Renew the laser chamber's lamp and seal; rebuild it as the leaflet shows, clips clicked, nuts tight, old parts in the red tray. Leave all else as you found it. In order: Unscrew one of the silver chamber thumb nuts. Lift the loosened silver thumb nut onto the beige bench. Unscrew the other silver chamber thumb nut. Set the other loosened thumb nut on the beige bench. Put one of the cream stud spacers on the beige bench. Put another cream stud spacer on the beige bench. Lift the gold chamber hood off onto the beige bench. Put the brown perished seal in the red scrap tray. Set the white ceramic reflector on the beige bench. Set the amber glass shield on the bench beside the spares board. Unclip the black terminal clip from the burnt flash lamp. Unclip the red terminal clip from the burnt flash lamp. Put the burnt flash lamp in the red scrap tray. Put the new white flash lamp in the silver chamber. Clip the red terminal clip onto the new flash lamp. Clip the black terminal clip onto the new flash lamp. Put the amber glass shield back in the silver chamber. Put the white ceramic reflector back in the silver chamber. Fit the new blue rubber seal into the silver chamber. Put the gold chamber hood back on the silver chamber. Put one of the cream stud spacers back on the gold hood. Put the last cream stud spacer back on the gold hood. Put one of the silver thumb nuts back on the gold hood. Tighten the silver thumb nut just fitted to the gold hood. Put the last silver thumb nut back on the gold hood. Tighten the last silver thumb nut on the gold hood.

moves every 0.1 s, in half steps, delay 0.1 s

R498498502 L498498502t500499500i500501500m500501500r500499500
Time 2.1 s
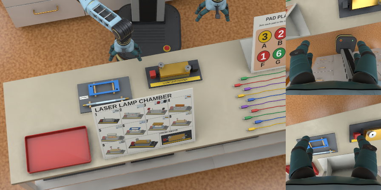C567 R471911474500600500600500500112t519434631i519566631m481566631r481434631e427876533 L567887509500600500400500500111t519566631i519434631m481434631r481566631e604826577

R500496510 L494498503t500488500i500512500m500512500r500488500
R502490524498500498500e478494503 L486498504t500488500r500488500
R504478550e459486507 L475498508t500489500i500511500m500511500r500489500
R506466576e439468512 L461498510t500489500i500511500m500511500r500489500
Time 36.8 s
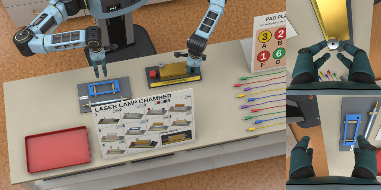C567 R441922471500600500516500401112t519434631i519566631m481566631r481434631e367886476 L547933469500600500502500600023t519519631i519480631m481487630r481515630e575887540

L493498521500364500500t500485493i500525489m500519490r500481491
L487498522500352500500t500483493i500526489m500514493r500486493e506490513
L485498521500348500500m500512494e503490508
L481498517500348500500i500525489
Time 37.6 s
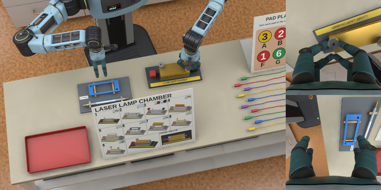C567 R441922471500600500516500401112t519434631i519566631m481566631r481434631e367886476 L543933473500600500400500504021t518519630i519481631m481495627r481507627e576885542

L478498491498346500500e489490484
L482498487498346500500e490488485
L485498484498348500500e487488482
L489498480500348500500e484490478
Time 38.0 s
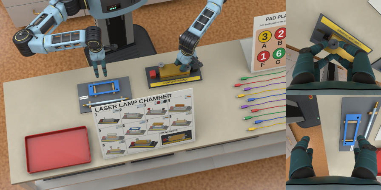C567 R441922471500600500516500401112t519434631i519566631m481566631r481434631e367886476 L539933472500600500432500426021t518519630i519481631m481495627r481507627e575884540

L495498479500348500500
L500498478500346500500
L507498479500346500500
L511498480500348500500
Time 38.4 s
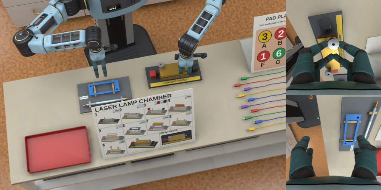C567 R441922471500600500516500401112t519434631i519566631m481566631r481434631e367886476 L538933468500600501512501401021t518518630i519481631m481495627r481507627e573883537

L515498481500348500500
L518498485500348498500
L523498490500348498500e495488497
L523498494500348498500
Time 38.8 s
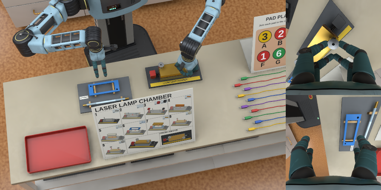C567 R441922471500600500516500401112t519434631i519566631m481566631r481434631e367886476 L540932465500600500583501445021t518518630i519481631m481495627r481507627e571883535

L526498500500348500500
L525498506500346500500
L524498510500348500500
L521498515500356500500
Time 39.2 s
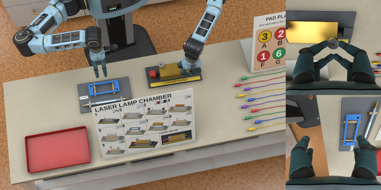C567 R441922471500600500516500401112t519434631i519566631m481566631r481434631e367885476 L544932464500600500592500538021t518518630i519481631m481495627r481507627e572881536

L514498514500396500500
L508498509500442500500
hold
hold
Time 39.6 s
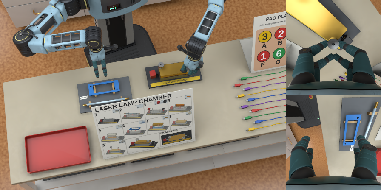C567 R441922471500600500516500401112t519434631i519566631m481566631r481434631e367885476 L546932465500600500567500575021t518518630i519481631m481495627r481507627e573881538

hold
hold
L498498502500506500500t500492497i500513495m500506497r500494497
L498498500500520500500t499500500i500499500m500499500r500499500
L491498497500562500500t500502500i500498500m500498500r500502500
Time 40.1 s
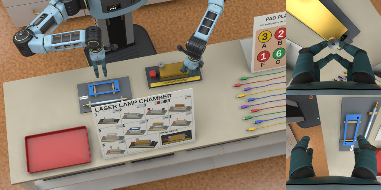C567 R441922471500600500516500401112t519434631i519566631m481566631r481434631e367885476 L546932465500600500567500574022t518519630i519480631m481495627r481507627e573881538

L485498494500604498500t500504500i500496500m500496500r500504500
L479500493500636498500t500507500i500495500m500489502r500511502e490502485
L477500496500648500500t500505500i500495500m500486503r500513503e490500485
L476498500500652500500t500502500i500498500m500487503r500512503
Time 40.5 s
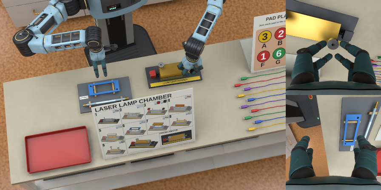C567 R441922471500600500516500401112t519434631i519566631m481566631r481434631e367886476 L543932464500600500599500516034t518525631i519475631m481485629r481516629e572881536

L475498506500654500500m500491502r500508502
L476498512500654500500i500501500m500494501r500505501
L478500516500654500500
L483500519500654500500m500498501
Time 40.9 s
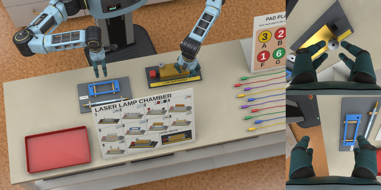C567 R441922471500600500516500401112t519434631i519566631m481566631r481434631e367885476 L540932465500600500582500443035t518525631i519474631m481477630r481523631e571882535

L489500522500654500500
L494498525500654500500
L498498527500654500500e510504515
L502500526500654500500e511500516
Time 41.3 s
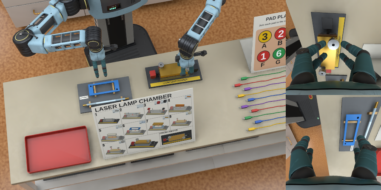C567 R441922471500600500516500401112t519434631i519566631m481566631r481434631e367885476 L538932468500600500509500400034t518525631i519475631m481475631r481524631e572883536

L508500525500654500500
L514498522500654500500
L517498519500654500500
L521498515500654500500
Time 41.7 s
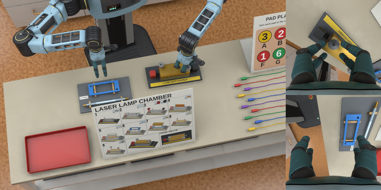C567 R441922471500600500516500401112t519434631i519566631m481566631r481434631e367886476 L539932472500600500429500429034t518525631i519475631m481475631r481524631e575884539

L522500511500654500500
L523500504502654500500
L524500500500654500500
L523498494500654500500e500504498
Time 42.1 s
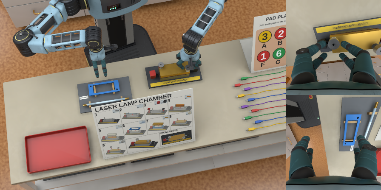C567 R441922471500600500516500401112t519434631i519566631m481566631r481434631e367886476 L543932473500600500400500509034t518525631i519475631m481475631r481524631e576886542

L521500491500654500500e497498494
L518498485500656500500
L513498482500656500500
L507500479500656500500
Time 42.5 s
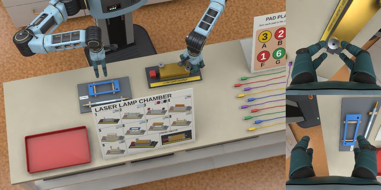C567 R441922471500600500516500401112t519434631i519566631m481566631r481434631e367886476 L547932471500600500453500588034t518525631i519475631m481475631r481524631e576886541

L503500479500646500500
L502498486498604500500
L501498494498558500500
hold
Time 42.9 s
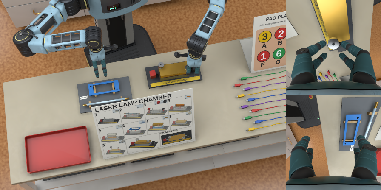C567 R441922471500600500516500401112t519434631i519566631m481566631r481434631e367886476 L547932468500600500515500599034t518525631i519475631m481475631r481524631e575887539

hold
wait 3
Lt500495501i500505500m500505500r500496501
L498498502500498498500t500490501
L498498502500496498500t500496500i500505500m500506500r500495500
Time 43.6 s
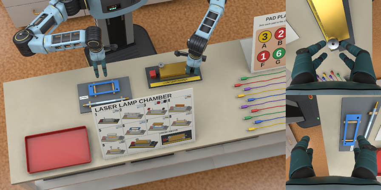C567 R441922471500600500516500401112t519434631i519566631m481566631r481434631e367886476 L547932468500600500520500598032t518524631i519476631m481476631r481524631e575887539

L498500502500492498500t500495500i500505500m500506500r500494500
L499500504500482500500t500495498i500505498m500505498r500495498
L499500506500468500500t500489496i500514495m500512495r500487495
L498500512500430500500t500483493i500522491m500519491r500480491
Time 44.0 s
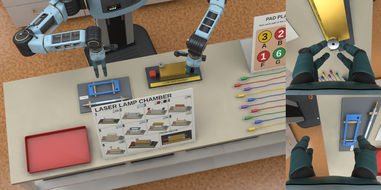C567 R441922471500600500516500401112t519434631i519566631m481566631r481434631e367886476 L547932468500600500516500599024t518519632i519479631m481483631r481517631e575887539

L497498519500392500500t501483493i500524490m500518491r500481491
L493498521500364500500m500511494r500488494e506492511
L489498522500352500500m500509496r500491496e506492511
L485498519500348500500e503490508
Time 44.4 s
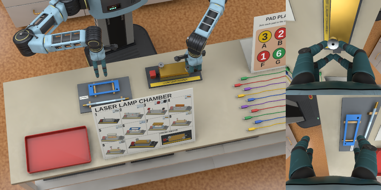C567 R441922471500600500516500401112t519434631i519566631m481566631r481434631e367886476 L547932470501600500466500594021t519518631i519480631m481494626r481506626e576887541

L480498515500346500500
L477498510498346500500
L477498506498346500500
L476498500498346500500
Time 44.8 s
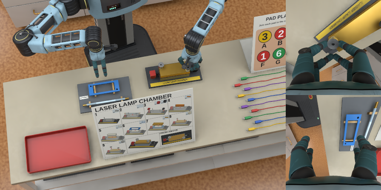C567 R441922471500600500516500401112t519434631i519566631m481566631r481434631e367886476 L544932473501600501407500536021t519518631i519480631m481494626r481506627e576886542

L477498496500346500500
L480498491500346500500e490488485
L482498487498346500500
L487498482498346500500
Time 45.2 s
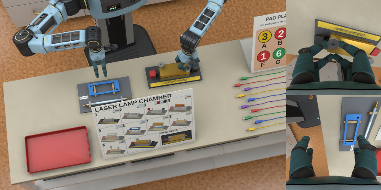C567 R441922471500600500516500401112t519434631i519566631m481566631r481434631e367886476 L540932473500600501412501452021t519518631i519480631m481494626r481506627e575885540

L491498481498346500500
L497498478500346500500
L500498478500346500500
L507498479500346500500e487490484
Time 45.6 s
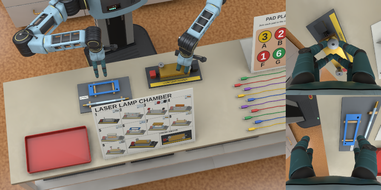C567 R441922471500600500516500401112t519434631i519566631m481566631r481434631e367886476 L538932469500600500479500402021t519518631i519480631m481494626r481506627e573884537

L511498480498346500500e490488489
L516498483500346498500
L518498487500346498500
L521498491500346500500
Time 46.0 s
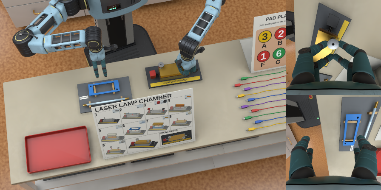C567 R441922471500600500516500401112t519434631i519566631m481566631r481434631e367886476 L539932465500600500561500421021t519518631i519480631m481494626r481506627e571882535

L524498496500346500500
L525498502498346500500
L523498506500346500500t500484494i501524490
L522498511500348500500i501524490e506490511
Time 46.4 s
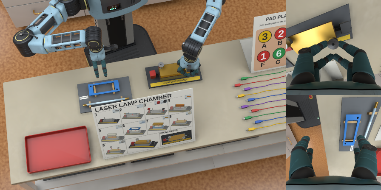C567 R441922471500600500516500401112t519434631i519566631m481566631r481434631e367886476 L543932464500600500600500507021t519518631i519480631m481494626r481506627e572881536

L520498513500356500500i501524489
L514498512500394500500i501524489
Li501524489
Li501524489
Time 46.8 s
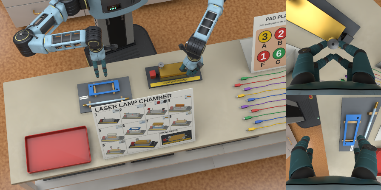C567 R441922471500600500516500401112t519434631i519566631m481566631r481434631e367886476 L546932465500600500573500569021t519518631i519480631m481494626r481506627e573880537

Li501524489
L498498502i501524490
Li502524490
L498498502500504500500t500492497i501512496m500505498r500495498
L498498500500510500500t500499500i500500499m500500501r500500501
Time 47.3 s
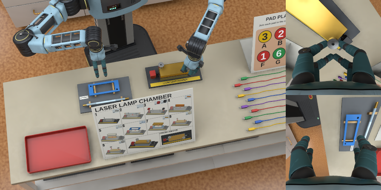C567 R441922471500600500516500401112t519434631i519566631m481566631r481434631e367886476 L546932466500600500566500575021t519518631i519480631m481494626r481506627e573880538

L494498499500536500500t500502500i500498500m500498500r500502500
L487498494500578500500t500504500i500496500m500496500r500504500
L483498493500616500500t500507500i500494500m500490501r500511501
L479500493500638500500t500506500m500487503r500513503
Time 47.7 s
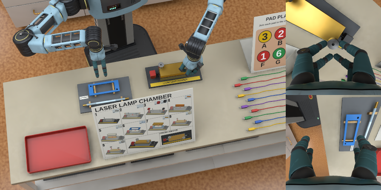C567 R441922471500600500516500401112t519434631i519566631m481566631r481434631e367886476 L545932465500600500583500556028t519521631i519477631m481491627r481509627e572880537

L477500498500644500500t500503500i500499500m500488503r500512503
L476500502498646500500m500491502r500509502
L477498508498648500500t500499500
L478498512498648500500m500497501e500500500
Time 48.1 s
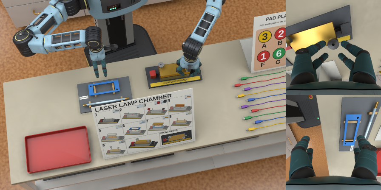C567 R441922471500600500516500401112t519434631i519566631m481566631r481434631e367886476 L542932464500600500598500478035t519526631i519474631m481478630r481522630e571882535

L482500517500648500500m500498501r500502501
L485500521500646500500
L489500522500646500500
L492498524500646500500
